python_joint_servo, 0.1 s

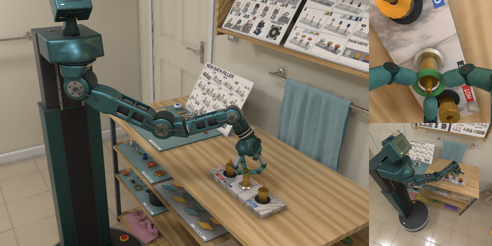R joints -53 58 51 -11 -71 -164, 481 493 87, 0 0 -100, -80 -59 0, 35, tips 0 -28 137, 21 12 136, -21 12 136. Torso joints 558. Base. Camera 1440 -401 899, -77 48 -42, 53 85 1
arm.servo_j([-0.919, 1.017, 0.896, -0.191, -1.241, -2.861])
arm.gripper.move(0.035)
arm.move_thumb(0.000, -0.028, 0.137)
arm.move_index(0.021, 0.012, 0.136)
arm.move_middle(-0.021, 0.012, 0.136)
torso.move(0.558)
base.move(0.000, 0.000, 0.000)

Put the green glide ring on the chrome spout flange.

arm.servo_j([-0.919, 1.003, 0.867, -0.194, -1.199, -2.852])
arm.gripper.move(0.020)
arm.move_thumb(0.000, -0.024, 0.136)
arm.move_index(0.017, 0.007, 0.133)
arm.move_middle(-0.017, 0.007, 0.133)
